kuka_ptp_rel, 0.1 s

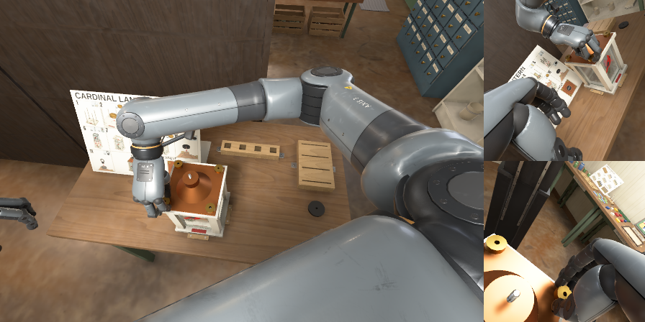R joints 65 31 -71 100 106 -79 -77, 391 62 1067, 0 0 -100, -89 46 0, 15, tips 15 30 123, 25 60 125, 6 64 124, -14 43 57. L joints 93 124 -122 120 -47 45 104, 385 329 1168, -1 1 -100, -50 87 1, 45, tips 17 -16 123, 26 -77 125, 6 -77 125, -13 -40 66. Torso joints 855. Base. Head -23 57. Camera 114 -27 1596, 50 -21 -84, -39 -92 0

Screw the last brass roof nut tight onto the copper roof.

R: PTP_REL {A1 -1.46, A2 3.43, A3 -0.58, A4 4.64, A5 -4.43, A6 6.70, A7 11.14}
R: GRIP(0.8)
L: PTP_REL {A1 0.01, A2 -0.01, A3 0.04, A4 -0.01, A5 -0.01, A6 0.04, A7 0.06}
